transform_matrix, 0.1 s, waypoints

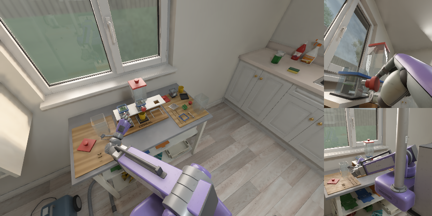R 651 -16 197, 74 -60 -29, -6 -50 87, 12, tips 15 23 122, 16 67 123, 7 33 70, -8 29 64, -17 31 57. Base. Camera 21 125 874, 58 -41 -71, -58 -82 0
matrix: 0.664 -0.063 0.745 0.651 0.627 -0.495 -0.601 -0.016 0.406 0.867 -0.290 0.197; gripper: 0.012; thumb: 0.015 0.023 0.122; index: 0.016 0.067 0.123; middle: 0.007 0.033 0.070; ring: -0.008 0.029 0.064; little: -0.017 0.031 0.057
base: 0.000 0.000 0.000

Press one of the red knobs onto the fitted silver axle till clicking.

matrix: 0.655 -0.063 0.753 0.649 0.636 -0.492 -0.594 -0.015 0.408 0.868 -0.282 0.197; gripper: 0.000; thumb: 0.015 0.021 0.122; index: 0.016 0.068 0.123; middle: 0.007 0.032 0.071; ring: -0.009 0.029 0.064; little: -0.018 0.031 0.057
base: 0.001 0.000 0.000
